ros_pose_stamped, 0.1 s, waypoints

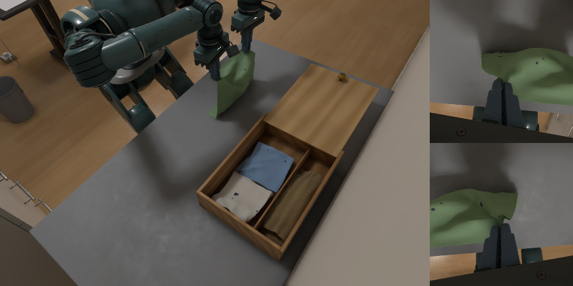R 393 -45 165, -1 7 -100, 8 -99 -7, 3. L 393 120 164, 0 -7 -100, -6 -100 7, 3. Base. Camera 841 -560 739, -40 43 -80, 79 62 -6
right_pose: {position: {x: 0.3933, y: -0.0451, z: 0.1646}, orientation: {x: -0.999, y: -0.039, z: 0.003, w: 0.035}}
right_gripper: {position: 0.0027}
left_pose: {position: {x: 0.3934, y: 0.1199, z: 0.1643}, orientation: {x: 0.999, y: -0.030, z: -0.001, w: 0.033}}
left_gripper: {position: 0.0027}
base: {forward: 0.0000, left: 0.0000, turn_left: 0.000}

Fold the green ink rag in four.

right_pose: {position: {x: 0.4100, y: -0.0450, z: 0.1489}, orientation: {x: -0.999, y: -0.039, z: -0.002, w: 0.036}}
right_gripper: {position: 0.0045}
left_pose: {position: {x: 0.4104, y: 0.1203, z: 0.1484}, orientation: {x: 0.999, y: -0.034, z: -0.004, w: 0.032}}
left_gripper: {position: 0.0053}
base: {forward: -0.0004, left: -0.0005, turn_left: 0.000}
